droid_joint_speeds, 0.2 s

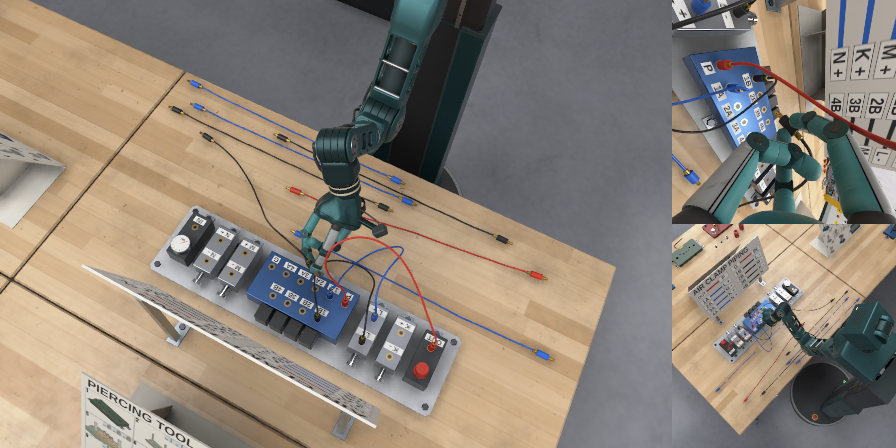R joints 1 21 114 25 -114 43, 593 28 171, 79 -4 -62, 46 -64 62, 20, tips 0 29 105, 14 8 153, -8 5 151. Torso joints 690. Base. Camera 975 245 1233, -40 -19 -90, -46 89 2

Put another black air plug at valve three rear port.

[-0.07, 0.23, -0.61, -1.00, 0.08, -1.34, 0.97, 0.000, 0.000, 0.000, 0.000, 0.000, 0.000, 0.000, 0.000, 0.000, 0.000, 0.000, 0.000, 0.00]
